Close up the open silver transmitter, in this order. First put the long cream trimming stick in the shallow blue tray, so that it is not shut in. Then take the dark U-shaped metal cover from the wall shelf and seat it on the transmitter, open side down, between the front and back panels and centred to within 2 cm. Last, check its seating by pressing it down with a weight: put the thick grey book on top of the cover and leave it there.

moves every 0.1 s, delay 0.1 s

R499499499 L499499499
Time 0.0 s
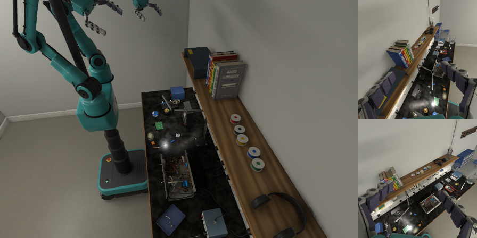C546 R430572461584548475456535417116e307608498 L459601566560545434426501433116e329585556

hold
R501500499502501500500
R504500498504502500500
R509501496507504499500
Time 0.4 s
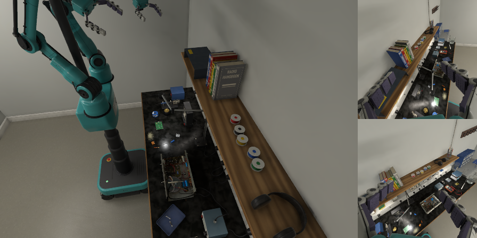C546 R431572461584548475455535418116e307608498 L459601565560545434426501433116e329585556

R513503493510506499500
R518505491513508498500
R522506489516510498500
R527508487519512497500
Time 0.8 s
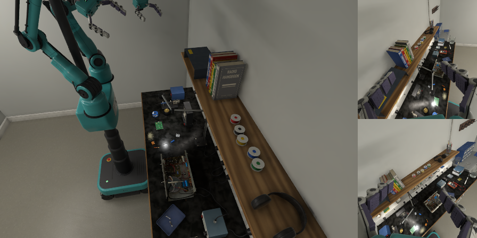C546 R436574459583550475450547427116e310605498 L459601565560545434426501433116e329585555

R530511485523515497500
R534514482526517497500
R537516480529519496500
R540519477531521496500
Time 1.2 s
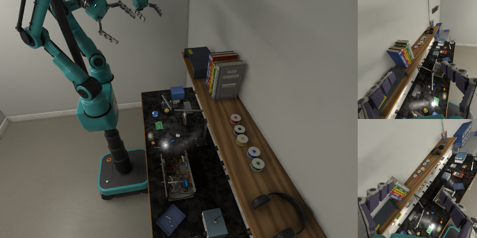C546 R445578455581553474442563448116e314602498 L459601565560545434426501433116e329585555

R542523475533523495500
R544527472535525495500
R544531470537527494500
R545534467539529494500
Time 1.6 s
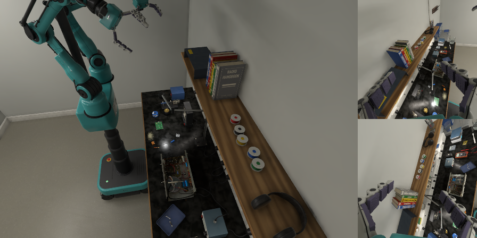C546 R459585447577558475438578489116e323596498 L460601565560545434426501433116e329585555

R544539465541531494500
R544543463543533494500
R542548462544535493500
R540552461545537493500
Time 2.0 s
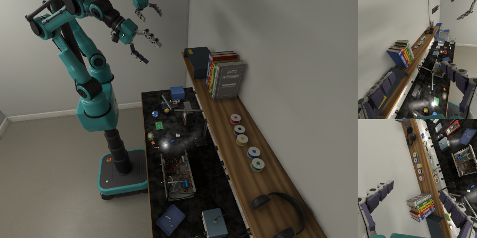C546 R473598436574564477450574544116e335589496 L460601565560545434426501433116e329585555

R537556460546539493500 L498498500
R534559459547540493500
R530562459547541494500
R527565459547541494500
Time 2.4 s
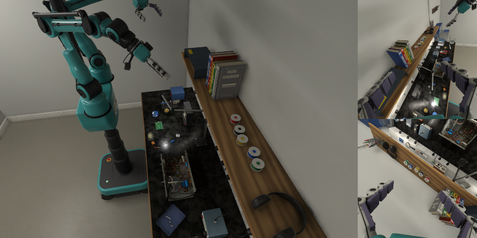C546 R486616423570569480484542589116e348584491 L460601565560545434426501433116e329585555

R523568461547542494500
R518570462547543495500
R513571464547543495500
R508572466547543496500
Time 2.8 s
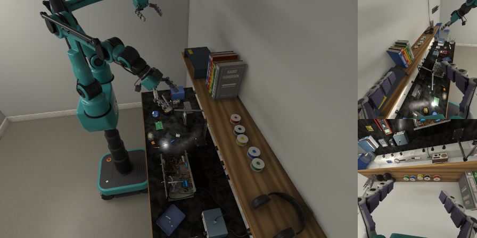C546 R494638410567573486529492595116e363582483 L460601565560545434426501433116e329585555

R504572468546543496500
R500571471546543497500
R496570474545542498500
R492568478544541499500
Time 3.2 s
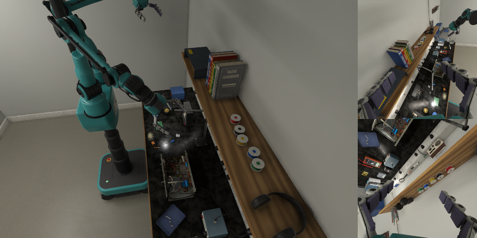C546 R496662400566575492565449556116e376582473 L460601565560545434426501433116e329585555

R489566481543540499500
R487564485542539500500
R485561488540538500500
R483558491539536501500
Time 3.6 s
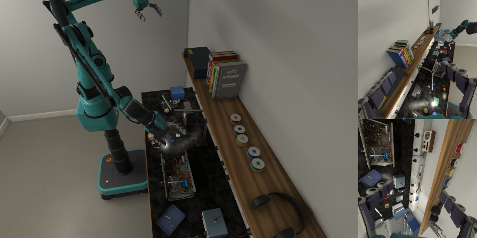C546 R493683394566575499575434496116e386586461 L460601565560545434426501433116e329585555

R481554494537534501500
R480550496535532501500
R480546499533530502500
R480541500532528502500
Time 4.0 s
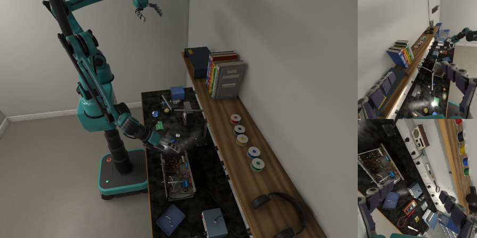C546 R488701391567574505563446444116e393591450 L460601565560545434426501433116e329585555

R481538502530526502500
R481534503527523502500
R482530504524521502500
R483526505522519502500
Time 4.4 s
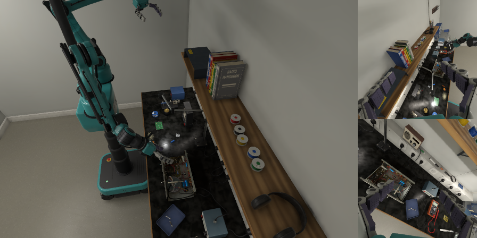C546 R482715392568572510541473413116e398598439 L460601565560545434426501433116e329585555

R485522505520516502500
R487518505517514502500
R489514504514511502500
R491511504511509502500
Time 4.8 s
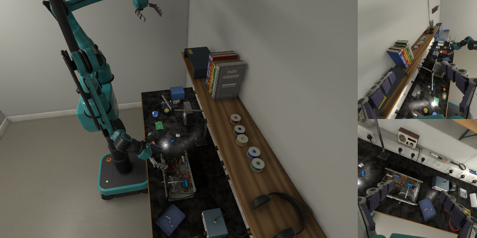C546 R478722393569571512527490404116e399601435 L460601565560545434426501433116e329585555

R493508504508507501500
R494505503505504501500
hold
R497499501501501500500
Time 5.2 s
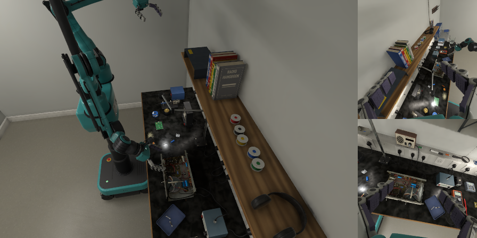C546 R476725394569571514520499402116e400604432 L460601565560545434426501433116e329585555

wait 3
R499498501
R499497501
R498496502
hold
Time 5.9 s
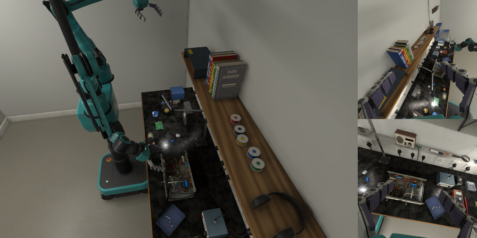C546 R476725394569571513519500402116e400604432 L460601565560545434426501433116e329585555

hold
hold
hold
L498500501
R499502501e501504499 L498502501e500503501
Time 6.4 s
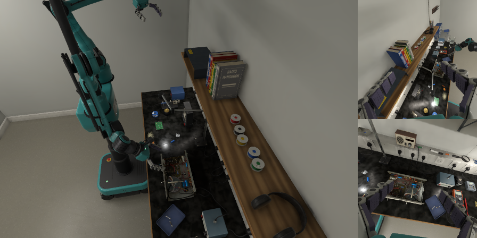C546 R476724394569571513519500402116e399603432 L460601565560545434426501433116e329585555

R498507501e501510499 L498508501e501509501
R498514501e500517500 L498514502e501516501
R498520501e500523500 L498521502e501523501
R499526501e501529499 L498527502e500527501
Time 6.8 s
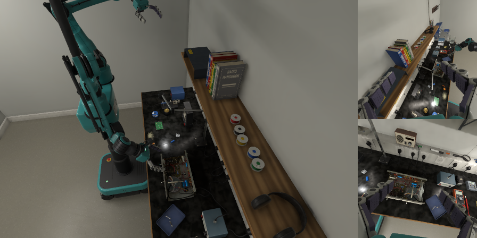C546 R476728394569571513519500402116e399607432 L460605565560545434426501433116e329589555

R499532501e503533496 L498533501e500529500
R499533501e503534496 L498534501e500529500
R499531501e503532497 L498531501e500529500
R499529501e501531498 L498529501e500529501
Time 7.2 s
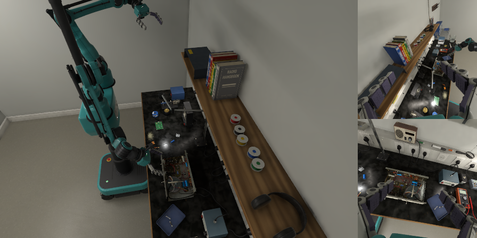C546 R476738394570571513519500402116e400615431 L460614565560545434426501433116e329596555

R498528501e501530499 L498528502e501529501
R498526501e500529500 L498527502e501529501
R498526501e500529500 L498527502e501529501
R499526501e500529500 L498527501e501529501
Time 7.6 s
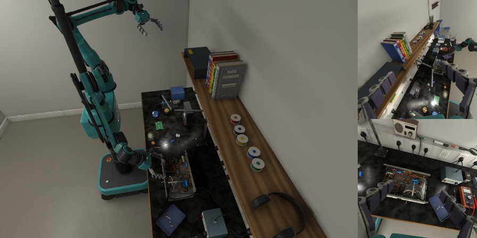C546 R476747394570571513519500402116e400625431 L460623565560545434426501433116e329605555

R499528501e501530499 L498528501e500529501
R499526501e501529500 L498527501e500528501
R499526501e500529500 L499527501e501528501
R499527501e501529499 L499528501e501528501
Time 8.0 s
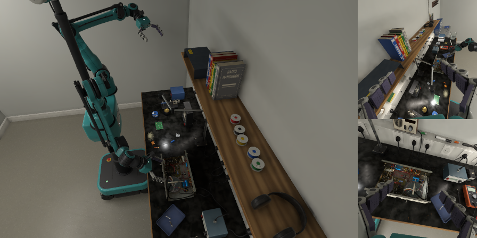C546 R476756394569571513519500402116e400634431 L460633565560545434426501433116e329615555

R499527501e501529499 L498527502e501528501
R499526501e500528500 L498526502e500528500
R498525501e500528500 L498525501e500528500
R498525501e500528500 L498526501e500529501
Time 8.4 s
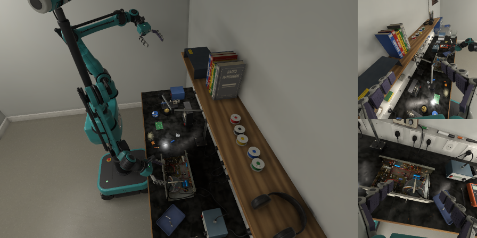C546 R476765394570571513519500402116e400643431 L460641565560545434426501433116e329623555

R498526501e500529500 L498527501e500529501
R499524500e499528501 L498525501e501529501
R499520500e498524503 L498520501e501527501
R499513500e498517503 L498513501e501520501
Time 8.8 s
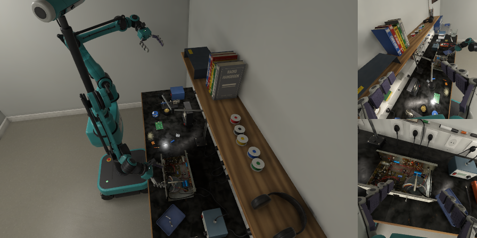C546 R476774394569571513519500402116e400651431 L460650565560545434426501433116e329632555

hold
L498502502
hold
R499499501
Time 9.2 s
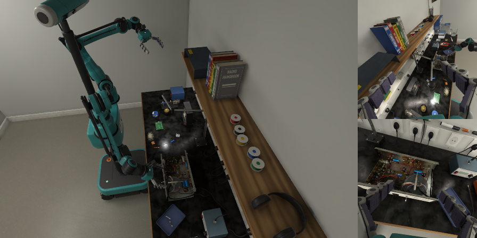C546 R476776394569571513519500402116e399655432 L460653565560545434426501433116e329637555

hold
hold
R502504502500500500460
R507510503500500500460
R514519505500500500460
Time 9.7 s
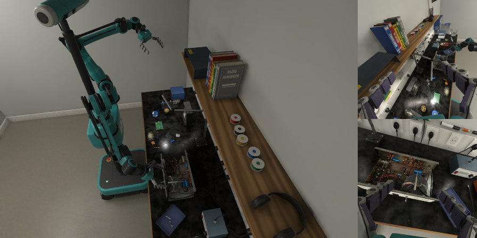C546 R476777394569571513519500402116e400656432 L460653565560545434426501433116e329637555

R519527506500500500460
R523532507500499500460
R523534507500499500460
R521532507500500500475
